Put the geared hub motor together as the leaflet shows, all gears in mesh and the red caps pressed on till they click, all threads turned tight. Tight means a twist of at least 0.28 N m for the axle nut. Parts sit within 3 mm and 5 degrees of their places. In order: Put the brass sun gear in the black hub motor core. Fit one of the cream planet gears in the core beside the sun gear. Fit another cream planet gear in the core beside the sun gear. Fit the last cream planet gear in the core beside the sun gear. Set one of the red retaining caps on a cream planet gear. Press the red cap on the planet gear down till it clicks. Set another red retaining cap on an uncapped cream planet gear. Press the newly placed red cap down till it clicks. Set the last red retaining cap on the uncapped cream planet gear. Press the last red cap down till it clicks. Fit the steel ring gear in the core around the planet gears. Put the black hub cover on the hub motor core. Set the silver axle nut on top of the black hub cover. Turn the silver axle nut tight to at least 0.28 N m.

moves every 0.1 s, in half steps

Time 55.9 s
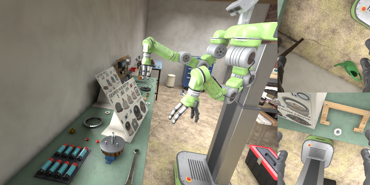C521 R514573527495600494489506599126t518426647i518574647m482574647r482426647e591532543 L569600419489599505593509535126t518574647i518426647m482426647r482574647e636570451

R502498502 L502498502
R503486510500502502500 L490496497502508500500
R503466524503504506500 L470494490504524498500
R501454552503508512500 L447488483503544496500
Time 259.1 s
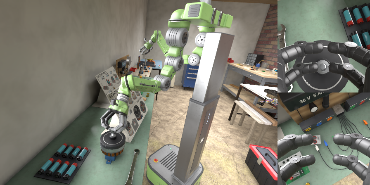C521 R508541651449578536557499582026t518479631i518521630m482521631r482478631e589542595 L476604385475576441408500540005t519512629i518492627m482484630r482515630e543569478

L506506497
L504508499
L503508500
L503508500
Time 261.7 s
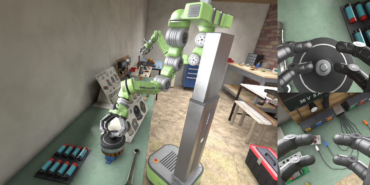C521 R508541651449578536557499582026t518479631i518521630m482521631r482478631e589542595 L476609385475576441408500540032t519524631i518476631m482476631r482524631e544569479

L503456500506470500500
L501450501511444497500
L497452500511428497500
L499462499513422499500
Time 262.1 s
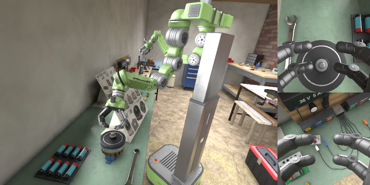C521 R508541651449578536557499582026t518479631i518521630m482521631r482478631e589542595 L476600385495580440400499508032t519524631i518476631m482476631r482524631e535564474

L499468499514420500500
L501472499514420503500
L501476499513420504500
L504478499513422507500
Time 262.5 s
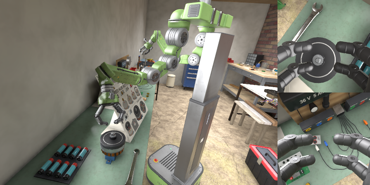C521 R508541651449578536557499582026t518479631i518521630m482521631r482478631e589542595 L477595385524586454412500452032t519524631i518476631m482476631r482524631e520552463

L504480496511422508500
L506486497510422510500
L506488497509422511500
L506490497507422513500
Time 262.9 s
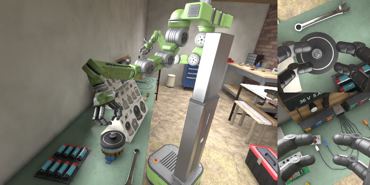C521 R508541651449578536557499582026t518479631i518521630m482521631r482478631e590542595 L478592385538590479452500412032t519524631i518476631m482476631r482524631e511539451

L506492497506424514500
L507494499503424514500
L507496499501424513500
L508498497500422514500
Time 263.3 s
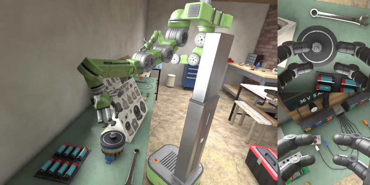C521 R508541651449578536557499582026t518479631i518521630m482521631r482478631e590542595 L478592385534594502506500400032t519524631i518476631m482476631r482524631e509529441

L510500499497422514500
L508502500494422514500
L508506500493422513500
L510508501492422511500
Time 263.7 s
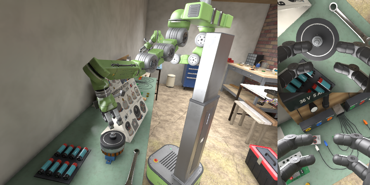C521 R508541651449578536557499582026t518479631i518521630m482521631r482478631e590542595 L478592385520597514559500419032t519524631i518476631m482476631r482524631e514531437

L508512503492424509500
L508512503490424507500
L510514501489422506500
L510518501487422504500
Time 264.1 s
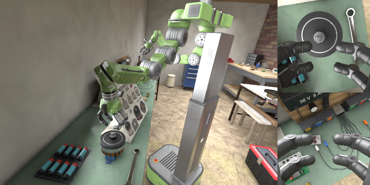C521 R508541651449578536557499582026t518479631i518521630m482521631r482478631e589542595 L479595385506599514593500463032t519524631i518476631m482476631r482524631e520541439

L508522503487422504500
L507526504487422501500
L506532503487422499500
L504536501487426499500
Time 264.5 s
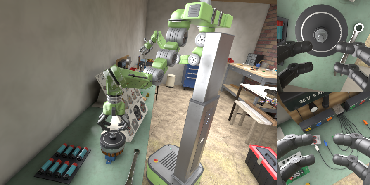C521 R508541651449578536557499582026t518479631i518521630m482521631r482478631e589542595 L480601386499600506598500518032t519524631i518476631m482476631r482524631e524551444

L504540501489440497500
L504536501493458499500
L504524501496478499500
L504506499499492499500
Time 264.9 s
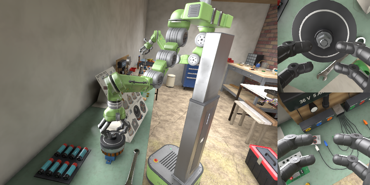C521 R508542651449578536557499582026t518479631i518521630m482521631r482478631e589542595 L480609386500600500587500549032t519524631i518476631m482476631r482524631e525555448

hold
hold
L504506501
L506514503
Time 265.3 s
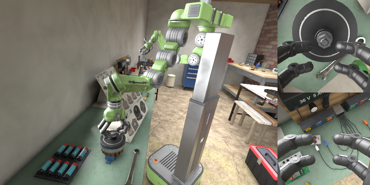C521 R508541651449578536557499582026t518479631i518521630m482521631r482478631e589542595 L480609385500600500587500549032t519524631i518476631m482476631r482524631e525555448

L506520503
L504518501
L503510500
hold
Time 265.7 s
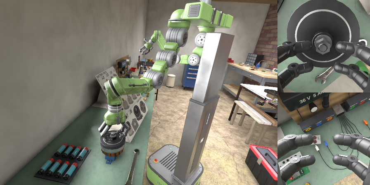C521 R508541651449578536557499582026t518479631i518521630m482521631r482478631e589542595 L481613386500600500587500549032t519524631i518476631m482476631r482524631e526555448

hold
hold
Lt500495500i500505500m500505500r500494500
L503498500500502500500r500490500
L503498500500504500500t500496500i500505500m500505500r500495500
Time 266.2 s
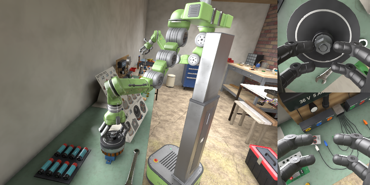C521 R508541651449578536557499582026t518479631i518521630m482521631r482478631e589542595 L481613386500600500587500549024t519520631i518480631m482480631r482518631e526555448

L503496500t500497500i500505500m500505500r500495500
Li500505500m500505500r500497500
L503498500500504503500t500497500i500504500m500504500
L501498499500518503500t500496500i500500499
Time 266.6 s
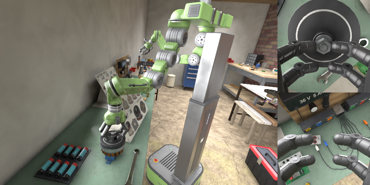C521 R508541651449578536557499582026t518479631i518521630m482521631r482478631e589542595 L480613386499600500589501546018t519516631i518483631m482485631r482514631e526555448

L499498499500538500500t500500499i500503498m500502499r500497499
L493498499500572500500t500499497i500507496m500505497r500494497
L487498499500602500500t500496497i500512495m500509495r500491495
L486498503500616500500t500496497i500512494
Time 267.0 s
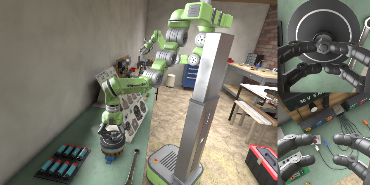C521 R508541650449578536557499582026t518479631i518521630m482521631r482478631e589542595 L478613385500600500600500491015t519515629i518484630m482492627r482507627e524554447

L487498507499620501500t500494498i500513494m500507497r500493497
L490498510499622501500t500495498i500512495m500503499r500497499
L492498514499622501500t500496498i500510496m500501500r500499500
L496500516500622500500t500497499i500508497m500499501r500501501
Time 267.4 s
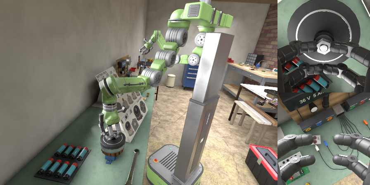C521 R508541651449578536557499582026t518479631i518521630m482521631r482478631e590542595 L474613387500600500557500418015t519515630i518484631m482493627r482506627e523553448

L499500518500622500500t500498500i500506498m500498502r500502502
L501500518500622500500t500499500i500505498m500497502r500502502
L504500518500622500500r500502501
L510500518500622500500t500499499i500504498m500497501r500502501
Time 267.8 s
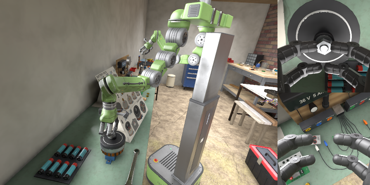C521 R508541651449578536557499582026t518479631i518521630m482521631r482478631e590542595 L474613391500600500473500404016t519516630i518484631m482490629r482509629e523554450

L514500517500622500500r500502501
L517500514500620500500t500499500i500503499r500502501
L517500511501620501500
L520500508501620501500m500499501e513514510
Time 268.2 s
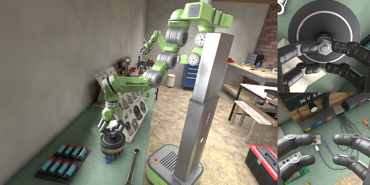C521 R508541651449578536557499582026t518479631i518521630m482521631r482478631e590542595 L476613394500600500409500459016t519517631i518485631m482489629r482510630e525557453

L521500504500622500500i500502499r500501500e513514507
L523500500500622500500t500499499e511508506
L523500497500622500500e510502501
L520500494500620500500t500498499i500502499e507500499
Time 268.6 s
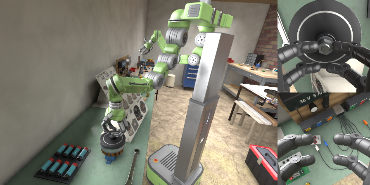C521 R508541651449578536557499582026t518479631i518521630m482521631r482478631e589542595 L480613394500600500410500544017t519518631i518485631m482488630r482511630e527559454

L518498490500616500500t500496499i500504499m500502499r500498499
L516498490501598501500t500495498i500505498m500504498r500496498
L511498491501574501500
L507498496500540500500i500504498m500501499r500499499
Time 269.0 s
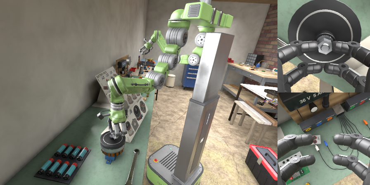C521 R508542651449578536557499582026t518479631i518521630m482521631r482478631e590542595 L482613392500600501454499589015t519517631i518486631m482491629r482508628e528558453

Lt500497499i500503499r500501501
L504498501500502500500m500498501r500502501
Lt499498499i500502499m500498501
Lm500498501r500502501
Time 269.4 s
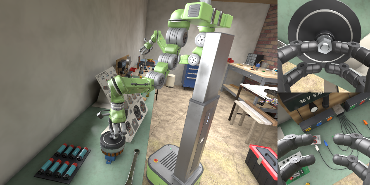C521 R508541651449578536557499582026t518479631i518521630m482521631r482478631e590542595 L482613392500600500456499590016t518517631i518485631m482490629r482509629e528558453

Lt500499499i500502499
Lt500499500i500501500m500501500r500499500
Lt501500500i500499500m500501499r500499499
L503500500497500500500t500501500m500499500r500501500
Lt500502500i500498500m500498500r500502500
Lt500503500i500497500m500497500r500503500
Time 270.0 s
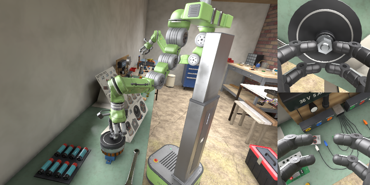C521 R508541651449578536557499582026t518479631i518521630m482521631r482478631e590542595 L482613392500600499456501590019t519519631i518484631m482489629r482511629e528558454

L501498501500498500500t500505499i500494499m500492500r500508500
L500498503500490500500i500495500m500491501r500510501
L500498503500474500500t500501500i500497500
L497498508501440501500m500496501r500505501
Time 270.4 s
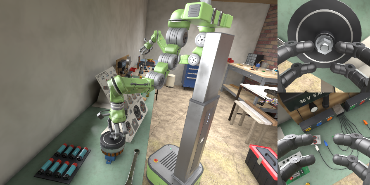C521 R508541651449578536557499582026t518479631i518521630m482521631r482478631e589542595 L482613392500600499448501586029t519523631i518478631m482480630r482520630e528558454

L493498510501406501500t500499500
L490498510500388500500
L487498507500384500500
L484496504499382501500
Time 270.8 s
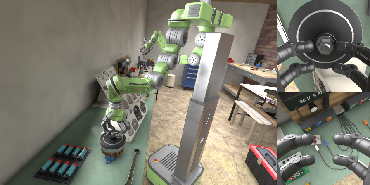C521 R508541651449578536557499582026t518479631i518521630m482521631r482478631e589542595 L480613394500600500404500528028t519522631i518478631m482479630r482522630e527559454

L484498501499382501500
L486498497500382500500
L487498493500382500500
L489498489500382500500
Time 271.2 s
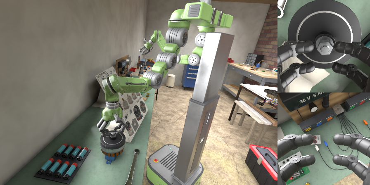C521 R508541651449578536557499582026t518479631i518521630m482521631r482478631e589542595 L476613394500600500416500446028t519522631i518478631m482479630r482522630e525557453

L490498487499382501500
L493496484499382501500
L497498483500382503500
L503498483501382501500
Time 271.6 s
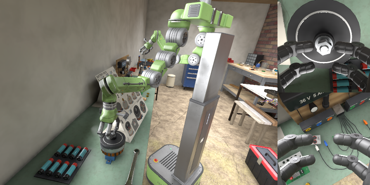C521 R508541651449578536557499582026t518479631i518521630m482521631r482478631e590542595 L474613390500600499485499401028t519522631i518478631m482479630r482522630e523555450

L507498484500382500500
L508496483500382500500
L511498486500382500500
L514498486499382501500
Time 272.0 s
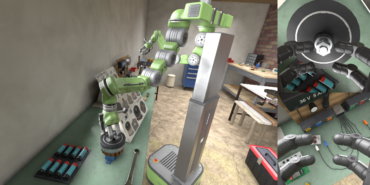C521 R508541651449578536557499582026t518479631i518521630m482521631r482478631e590542595 L475613387500600500565500424028t519522631i518478631m482479630r482522630e522553448

L518500490500382500500
L520498494500382500500
L520496497500382500500
L521498501499382501500
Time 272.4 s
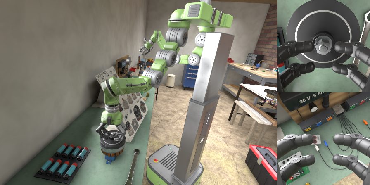C521 R508541651449578536557499582026t518479631i518521630m482521631r482478631e589542595 L478613385500600500600500499028t519522631i518478631m482479630r482522630e524554448

L520498506499382501500
L518498510500382500500
L516498510501388501500
L513500510501408501500
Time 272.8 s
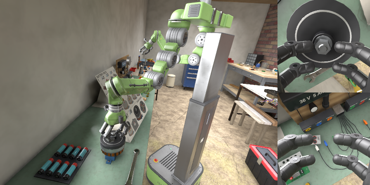C521 R508541651449578536557499582026t518479631i518521630m482521631r482478631e589542595 L481613387500600500568500574028t519522631i518478631m482479630r482522630e527557450

L510498507500432500500
L507498504500462500500
hold
L503500500500498500500
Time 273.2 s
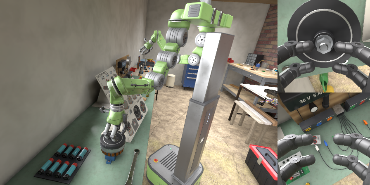C521 R508541651449578536557499582026t518479631i518521630m482521631r482478631e589542595 L482613388500600500541500591028t519522631i518478631m482479630r482522630e527558451

hold
hold
L503496500500502500500t500496500i500503500m500502500r500498500
L503496500500504500500t500494500i500505500m500505500r500495500
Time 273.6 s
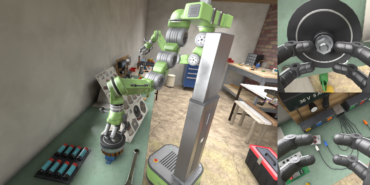C521 R508541651449578536557499582026t518479631i518521630m482521631r482478631e589542595 L482613388500600500541500591026t519521631i518479631m482479630r482521630e527558451

L501496501500504500500i500505500
L501498501501504501500t500497500i500505500m500505500r500495500
Lt500498500r500496500
L503498500500504500500t500502500i500501499m500500501r500499500
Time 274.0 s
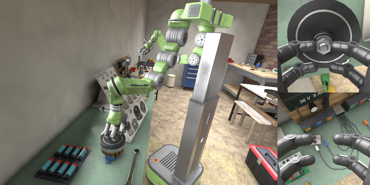C521 R508541651449578536557499582026t518479631i518521630m482521631r482478631e589542595 L482613388500600500543500590017t519516631i518483631m482485630r482516630e527558450

L503498497500512500500t500500498i500505497m500503498r500497498
L501498496500528500500t500497497i500509495m500507496r500494496
L497498494500562500500t500495497i500511494m500509495r500492495
L491498492500594500500i500510495r500494497
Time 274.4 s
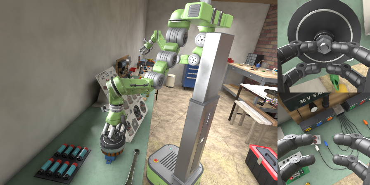C521 R508541650449578536557499582026t518479631i518521630m482521631r482478631e589542595 L482613387500600500563500578015t519516629i518485630m482491627r482510627e527557449

L489498492500612500500t500494498i500512495m500505499r500495499
L489496494500618503500
L487496499500618503500t500494498
L486498503500618500500t500496499i500510496m500500501r500500501
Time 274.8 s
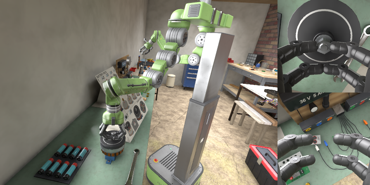C521 R508541651449578536557499582026t518479631i518521630m482521631r482478631e590542595 L478613385500600500600500507014t519515630i518485631m482494627r482507627e525554447

L486498506500618500500t500497499i500508496m500498501r500502501
L489498509500618500500t500498499i500506497m500497501r500503501
L490498513499618501500i500505498m500496502r500503502
L493498516499616501500t500499500i500505498r500503502
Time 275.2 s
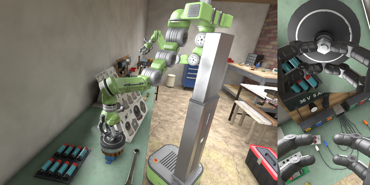C521 R508541651449578536557499582026t518479631i518521630m482521631r482478631e590542595 L475613386500600500571500430015t519515630i518485631m482491628r482510628e523552448

L497498517500616500500i500504498m500497501e499508510
L499498518500618500500t500499500m500498501r500502501e499510510
L501498518500618500500e503512511
L506498517500618500500r500502500e504512513
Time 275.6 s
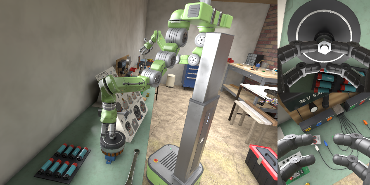C521 R508541651449578536557499582026t518479631i518521630m482521631r482478631e589542595 L474613390500600500495500400016t519516631i518485631m482488630r482512630e523554450

L510498516500616500500i500503499m500499500e507512513
L513498516500618500500r500501500e509512511
L516498513500618500500t500498499i500504498r500499500e510512510
L517500511501616501500t500497498i500506497m500502499r500498499
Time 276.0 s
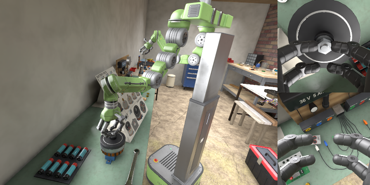C521 R508541651449578536557499582026t518479631i518521630m482521631r482478631e589542595 L475613393500600499422500438016t519517631i518485631m482487630r482513630e525557453

L518498507500616500500t500496498m500503499r500497499
L520498503500618500500t500496498i500507497m500504499r500497499
L520498500500618500500m500503499
L520498497500616500500m500501500
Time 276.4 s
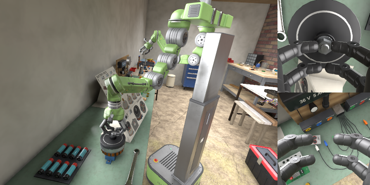C521 R508541651449578536557499582026t518479631i518521630m482521631r482478631e589542595 L479613394500600500401500517015t519516631i518485631m482491629r482510629e527559454

L518498493500616500500t500497498i500505498m500499500r500501500
L517498491500612500500i500504499m500498501r500502501
L514498491500594500500t499498499m500497501
L510498493500568500500i500503498r500502501
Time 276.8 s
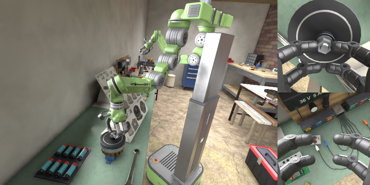C521 R508541650449578536557499582026t518479631i518521630m482521631r482478631e589542595 L482613392500600500441500581016t519516631i518485632m482489629r482511629e528558454

L507498496500538500500t500499499
hold
Li500503499m500499500r500501500
Lt500497499i500504499m500501500
Lt500498499r500499500
